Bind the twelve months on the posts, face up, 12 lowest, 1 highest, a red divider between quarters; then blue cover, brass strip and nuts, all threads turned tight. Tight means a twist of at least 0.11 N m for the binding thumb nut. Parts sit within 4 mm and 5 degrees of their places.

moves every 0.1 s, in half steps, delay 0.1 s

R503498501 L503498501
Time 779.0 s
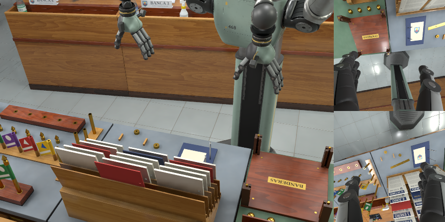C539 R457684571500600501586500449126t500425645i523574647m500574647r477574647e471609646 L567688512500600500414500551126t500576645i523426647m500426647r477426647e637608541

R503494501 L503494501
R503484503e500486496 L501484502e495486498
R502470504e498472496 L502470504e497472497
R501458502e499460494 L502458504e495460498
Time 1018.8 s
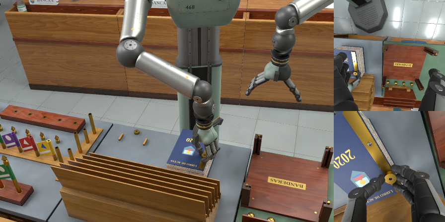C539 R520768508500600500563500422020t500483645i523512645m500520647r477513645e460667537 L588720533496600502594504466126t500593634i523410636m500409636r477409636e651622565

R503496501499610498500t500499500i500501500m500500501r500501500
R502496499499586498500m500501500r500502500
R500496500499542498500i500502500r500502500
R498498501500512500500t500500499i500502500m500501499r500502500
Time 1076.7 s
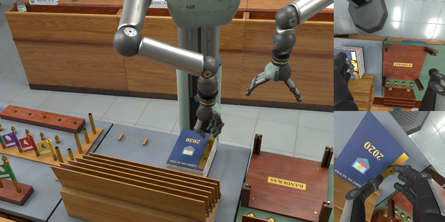C539 R524751526501600499587500549037t500474645i523521646m500529647r477521646e457649533 L589720533496600502594504466126t500593634i523410636m500409636r477409636e651622565

R404424515501462502500t500488500i500514501m500510500r500514501e417408509
R382456518501454502500t500489500i500512500m500509499r500512500e397432524
R373480519501448502500m500505500
R369494519501446502500m500502500r500505500
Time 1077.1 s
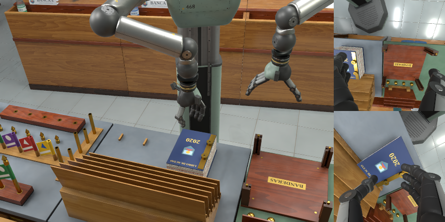C539 R504740529500600499570500571057t500464645i523535647m500538647r477534646e442636535 L588720533496600502594504466126t500593634i523410636m500409636r477409636e650622565

R373498519501448502500m500499500
R386500518501452502500m500499500
R400500516501456502500
R435500510500470500500
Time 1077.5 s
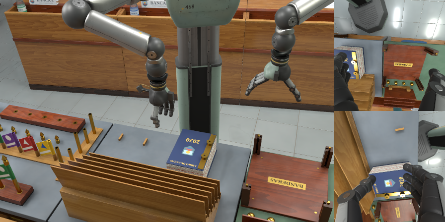C539 R476740533500600500535500594060t500461645i523537647m500538647r477538647e414633551 L588720533496600502594504466126t500593634i523410636m500409636r477409636e651622565

R468500507500486500500
R490498502501496502500
R500498500
hold
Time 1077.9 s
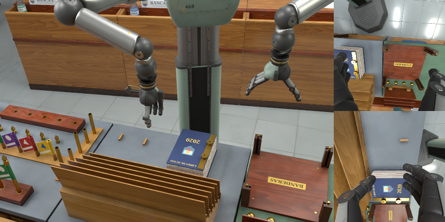C539 R471740534500600500529500596060t500461645i523537647m500538647r477538647e410633554 L588720533497600502594504466126t500593634i523410636m500409636r477409636e651622565

hold
hold
hold
hold
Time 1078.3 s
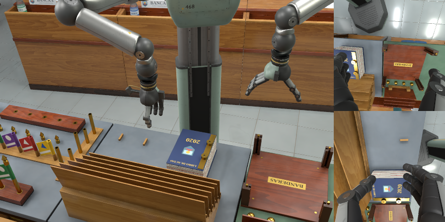C539 R472740534500600500529500596060t500461645i523537647m500538647r477538647e411633554 L588720533497600502594504466126t500593634i523410636m500409636r477409636e651622565

hold
hold
hold
hold
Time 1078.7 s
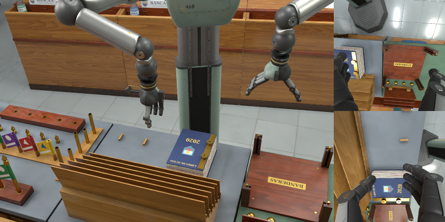C539 R472740534500600500529500596060t500461645i523537647m500538647r477538647e411633554 L588720533496600502594504466126t500593634i523410636m500409636r477409636e650622565

hold
hold
hold
hold
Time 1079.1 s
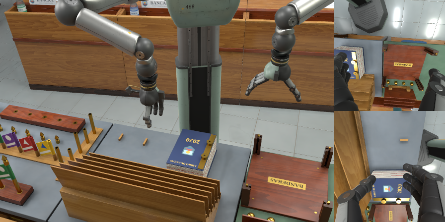C539 R472740534500600500529500596060t500461645i523537647m500538647r477538647e411633554 L588720533497600502594504466126t500593634i523410636m500409636r477409635e650622565

done
